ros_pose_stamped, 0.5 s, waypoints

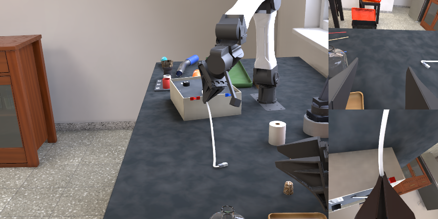R 320 -137 81, 47 -50 -73, 84 51 19, 1. L 265 362 127, 90 -37 -24, -39 -92 -6, 75. Camera 537 1012 478, -7 -94 -34, -99 9 -5
right_pose: {position: {x: 0.3198, y: -0.1367, z: 0.0809}, orientation: {x: 0.485, y: 0.793, z: -0.100, w: 0.356}}
right_gripper: {position: 0.0010}
left_pose: {position: {x: 0.2650, y: 0.3616, z: 0.1265}, orientation: {x: 0.769, y: -0.177, z: 0.607, w: 0.098}}
left_gripper: {position: 0.0750}

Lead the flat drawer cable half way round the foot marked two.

right_pose: {position: {x: 0.3012, y: -0.1705, z: 0.1293}, orientation: {x: 0.338, y: 0.885, z: -0.144, w: 0.287}}
right_gripper: {position: 0.0000}
left_pose: {position: {x: 0.2650, y: 0.3617, z: 0.1265}, orientation: {x: 0.769, y: -0.177, z: 0.607, w: 0.098}}
